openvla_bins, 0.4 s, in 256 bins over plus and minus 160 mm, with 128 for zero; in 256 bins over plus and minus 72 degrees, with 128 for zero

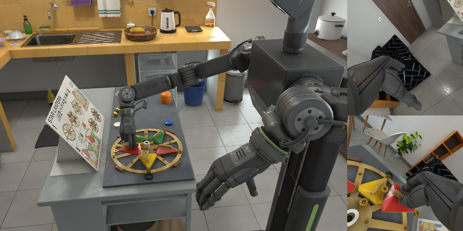R -169 118 1201, 1 88 47, 14 46 -88, 4, tips 13 31 104, 20 47 105, 5 48 105, -9 36 47, -18 35 42. L 99 145 535, 1 85 52, 99 -6 9, 81, tips 13 10 103, 18 -89 104, 3 -90 105, -11 -90 102, -24 -88 86. Base. Camera 830, 0 -85 -52

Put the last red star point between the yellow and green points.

128 128 127 128 128 128 0 129 127 128 127 127 127 128 128 128 128 128 128 128 128 128 128 129 127 128 128 128 255 128 128 128 128 128 128 128 128 128 128 128 128 128 128 128 123 88 135
